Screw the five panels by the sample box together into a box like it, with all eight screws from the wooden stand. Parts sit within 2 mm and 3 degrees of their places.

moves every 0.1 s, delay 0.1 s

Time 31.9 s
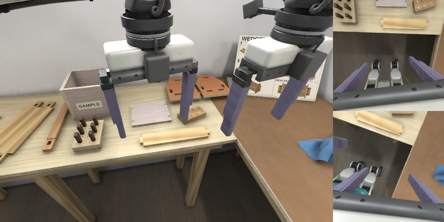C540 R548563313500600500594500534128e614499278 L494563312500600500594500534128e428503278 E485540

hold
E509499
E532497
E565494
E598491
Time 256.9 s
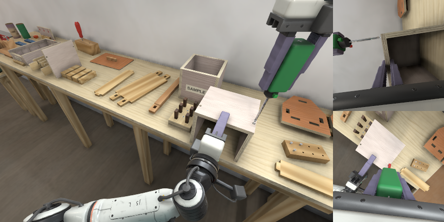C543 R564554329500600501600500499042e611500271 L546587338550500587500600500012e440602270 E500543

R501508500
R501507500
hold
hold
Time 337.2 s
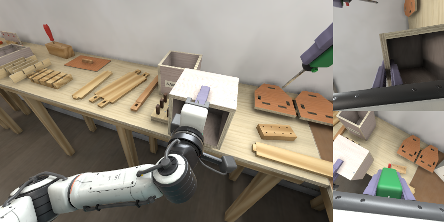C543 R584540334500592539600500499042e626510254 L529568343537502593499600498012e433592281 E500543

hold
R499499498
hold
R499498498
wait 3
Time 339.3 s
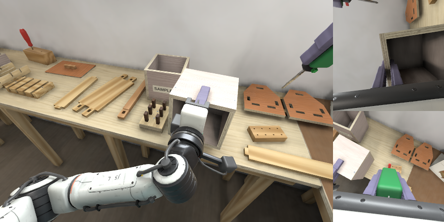C543 R584540333500592539600500499042e626510254 L529568343537502593499600498012e433592281 E500543

B508500491
B507499492
B506499493
B505500494
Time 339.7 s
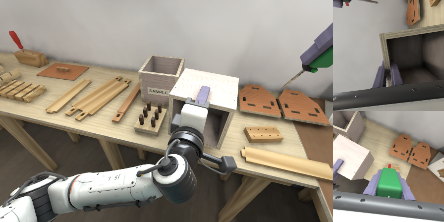C543 R584540333500592539600500499042e626510254 L529568343537502593499600498012e433592280 E500543

B504501496
B502500498
hold
hold
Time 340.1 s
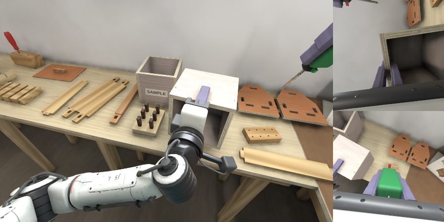C543 R584540333500592539600500499042e626510254 L529568343537502593499600498012e434592280 E500543

B501500499
hold
B501500498
B502500498
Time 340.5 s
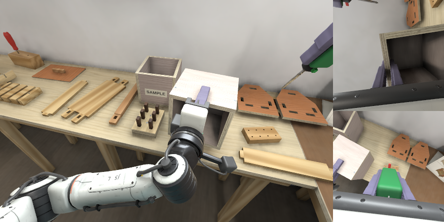C543 R584540333500592539600500499042e626510254 L529568343537502593499600498012e433592280 E500543

B502500497
B502500497
B503500497
B503500497
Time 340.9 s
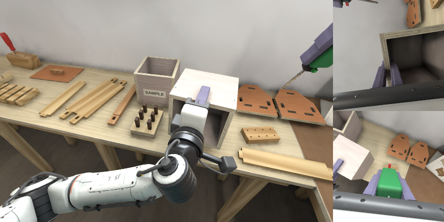C543 R584540333500592539600500499042e626510254 L529568343537502593499600498012e433592280 E500543

B503500496
B504500496
B504500496
B504500495
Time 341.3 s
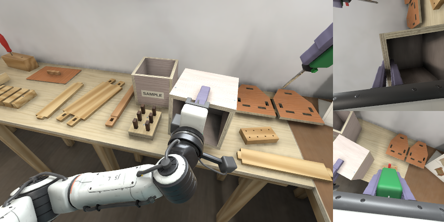C543 R584540333500592539600500499042e626510254 L529568343537502593499600498012e433592281 E500543

B504500495
B505500495
B505500495
B505500494
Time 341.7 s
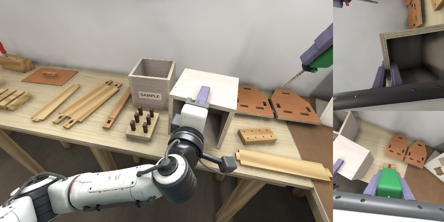C543 R584540333500592539600500499042e626510254 L529568343537502593499600498012e433592280 E500543

B505500494
B505500494
B505500494
B505500494
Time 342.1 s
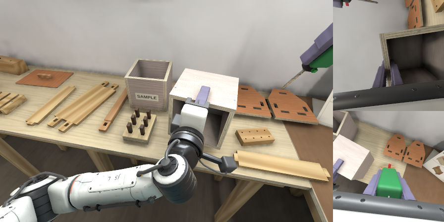C543 R584540333500592539600500499042e626510254 L529568343537502593499600498012e433592281 E500543

B505500494
B506500494
B506500494
B505500494
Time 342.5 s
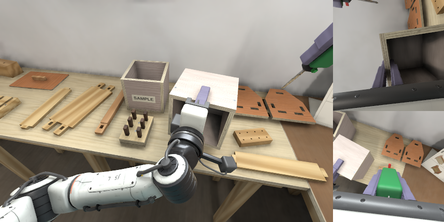C543 R584540333500592539600500499042e626510254 L529568343537502593499600498012e433592281 E500543

B505500494
B505500494
B505500494
B505500495
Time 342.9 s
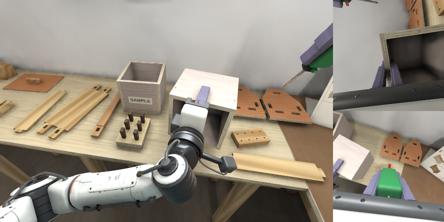C543 R584540333500592539600500499042e626510254 L529568343537502593499600498012e433592280 E500543

B505500495
B505500495
B504500495
B504500495
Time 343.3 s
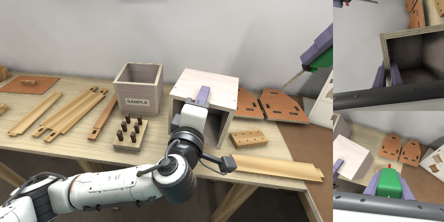C543 R584540333500592539600500499042e626510254 L529568343537502593499600498012e433592281 E500543

B504500495
B504500496
B503500496
B503500496
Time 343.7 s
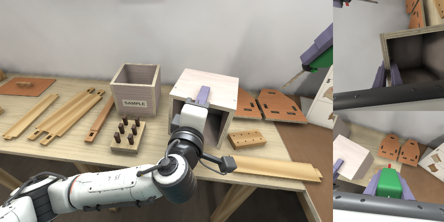C543 R584540333500592539600500499042e626510254 L529568343537502593499600498012e433592281 E500543

B503500497
B503500497
B502500498
B502500498
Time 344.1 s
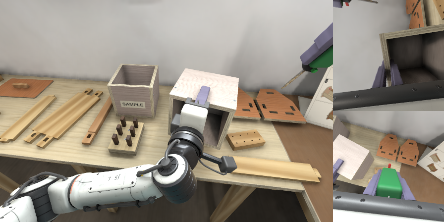C543 R584540333500592539600500499042e626510254 L529568343537502593499600498012e433592281 E500543

hold
B501500498
hold
hold
